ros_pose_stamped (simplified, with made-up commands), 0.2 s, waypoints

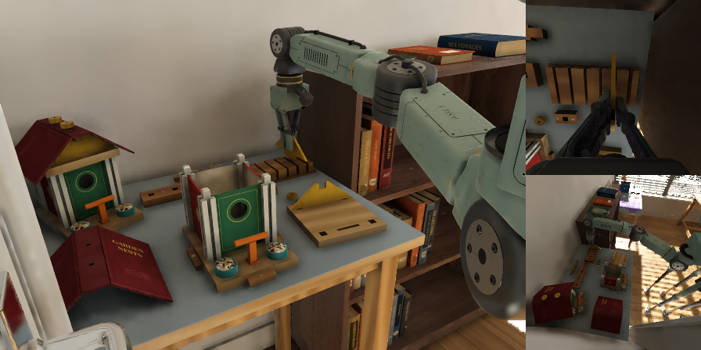R 910 -135 88, 0 0 -100, 4 -100 0, 5. Base. Camera 77 354 432, 82 -40 -41, -45 -89 -4
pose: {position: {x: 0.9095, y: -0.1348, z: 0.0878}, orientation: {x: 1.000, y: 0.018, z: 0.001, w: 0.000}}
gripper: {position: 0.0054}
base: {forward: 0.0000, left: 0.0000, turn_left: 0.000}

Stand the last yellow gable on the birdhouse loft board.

pose: {position: {x: 0.8728, y: -0.1289, z: 0.1158}, orientation: {x: 0.995, y: 0.096, z: 0.000, w: -0.004}}
gripper: {position: 0.0000}
base: {forward: 0.0001, left: 0.0000, turn_left: 0.000}
